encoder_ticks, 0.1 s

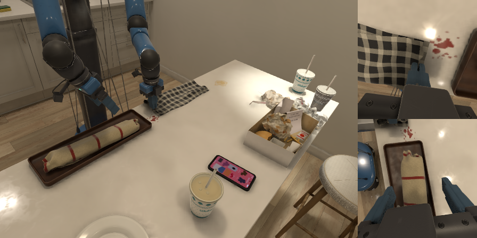R joints 19 28 86 31 -110 -101, 602 -279 1075, 18 46 -87, 98 2 21, 94. L joints -29 34 58 -5 -94 28, 569 -36 949, 3 8 -100, -2 -100 -8, 2. Torso joints 808. Base. Camera 1208 -597 1560, -51 59 -63, 71 70 9
2263,2372,3029,2405,796,905,94,1716,2438,2714,1992,982,2365,2,808,0,0,2048

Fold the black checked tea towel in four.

2263,2372,3029,2406,796,904,94,1714,2441,2703,1992,989,2367,1,808,0,0,2048
